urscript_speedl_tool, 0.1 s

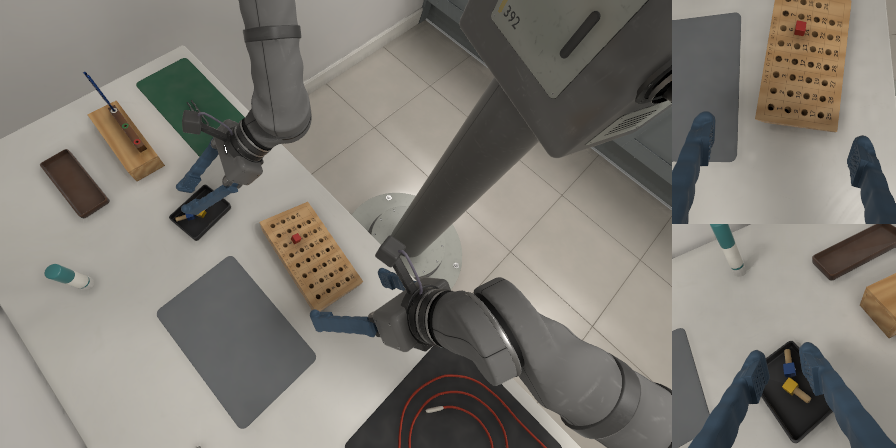R -220 585 282, -70 66 -27, -36 0 93, 31. L 73 546 94, -43 86 26, 81 24 54, 124. Camera 1468, 7 92 37, 100 -8 0

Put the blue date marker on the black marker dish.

speedl(in_tool([0.024, -0.007, -0.074, 0.00, 0.00, 0.00]), a=5) # right
rq_move(110) # right
speedl(in_tool([0.000, 0.000, 0.000, 0.00, 0.00, 0.00]), a=5) # left
rq_move(0) # left
